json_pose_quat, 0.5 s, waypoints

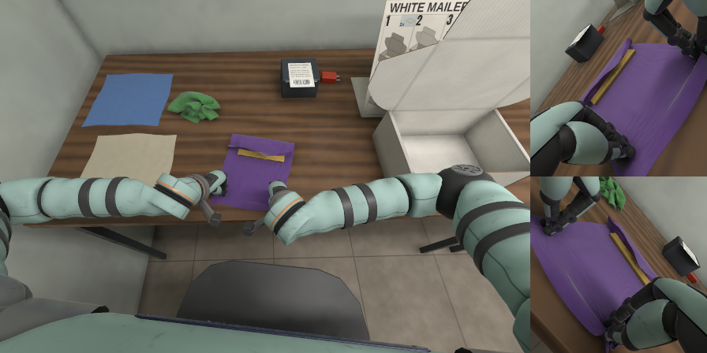R 346 9 13, 0 0 -100, 99 16 0, 0, tips 12 37 104, 18 42 105, 2 39 106. L 363 154 12, 0 0 -100, -96 29 0, 0, tips 12 -44 103, 18 -39 104, 4 -39 105. Base. Head 6 54. Camera 129 8 566, 47 6 -88, 10 -100 -1
{"right": {"position": [0.346, 0.009, 0.013], "rotation": [0.001, -0.648, -0.762, -0.001], "gripper": 0.000, "thumb": [0.012, 0.037, 0.104], "index": [0.018, 0.042, 0.105], "middle": [0.002, 0.039, 0.106]}, "left": {"position": [0.363, 0.154, 0.012], "rotation": [0.000, 0.596, -0.803, 0.000], "gripper": 0.000, "thumb": [0.012, -0.044, 0.103], "index": [0.018, -0.039, 0.104], "middle": [0.004, -0.039, 0.105]}, "base": [0.000, 0.000, 0.000], "head": [0.098, 0.949]}

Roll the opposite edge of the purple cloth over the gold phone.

{"right": {"position": [0.346, 0.008, 0.010], "rotation": [0.001, -0.648, -0.761, 0.000], "thumb": [0.018, 0.070, 0.083], "index": [0.016, 0.019, 0.093], "middle": [0.005, 0.026, 0.098]}, "left": {"position": [0.363, 0.155, 0.017], "rotation": [0.001, 0.596, -0.803, 0.000], "gripper": 0.006, "thumb": [0.013, -0.026, 0.104], "index": [0.019, -0.054, 0.106], "middle": [0.003, -0.055, 0.106]}}
